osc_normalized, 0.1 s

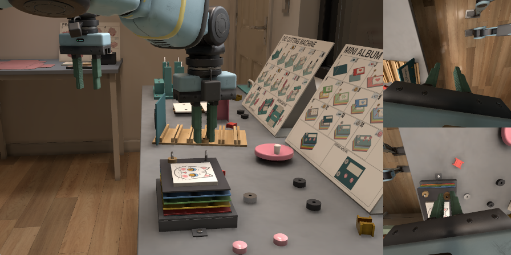R 615 -98 114, 1 -1 -100, 98 19 0, 16. L 367 165 175, 1 0 -100, -95 32 -1, 34. Base. Camera 502 -850 348, 11 96 -27, 99 -12 0

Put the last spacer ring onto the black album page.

[0.009, -0.027, -0.025, 0.000, 0.000, 0.000, 1.00, 0.000, 0.000, 0.000, 0.000, 0.000, 0.000, 0.39, 0.000, 0.000, 0.000]
